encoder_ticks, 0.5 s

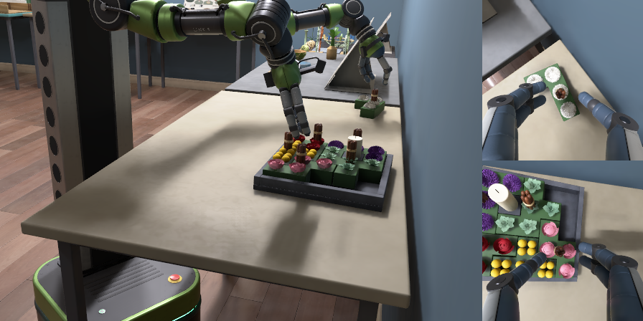R joints -25 39 56 33 -86 68, 680 107 131, 38 7 -92, 60 -77 19, 49, tips 0 -34 145, 12 32 147, -12 32 147. L joints 60 25 75 33 -69 98, 435 764 120, 7 38 -92, 98 -18 0, 49, tips 0 33 145, 12 -33 147, -12 -33 147. Torso joints 685. Base. Camera 1327 -655 435, -69 63 -36, 67 74 3
1766,2494,2681,2419,1074,2821,49,0,-34,145,12,32,147,-12,32,147,2733,2338,2897,2423,1268,3158,49,0,33,145,12,-33,147,-12,-33,147,685,0,0,2048

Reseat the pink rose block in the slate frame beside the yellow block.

1766,2495,2628,2423,1118,2792,21,0,-18,145,12,17,147,-12,16,147,2733,2338,2896,2423,1268,3158,49,0,34,145,12,-33,147,-12,-33,147,685,0,0,2048
